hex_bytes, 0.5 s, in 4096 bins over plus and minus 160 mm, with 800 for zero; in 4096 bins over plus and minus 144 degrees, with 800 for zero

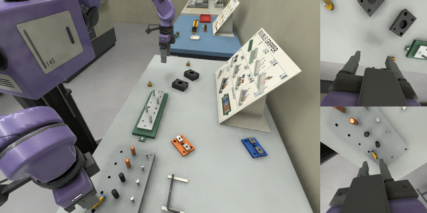R -165 374 113, 0 100 0, 64 0 -77, 34. L 29 349 772, 0 100 0, -27 0 -96, 76. Base. Camera 471, 0 68 73, 100 0 0

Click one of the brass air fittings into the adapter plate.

7AB81E8C6800800735A36800800800800800800313800800800
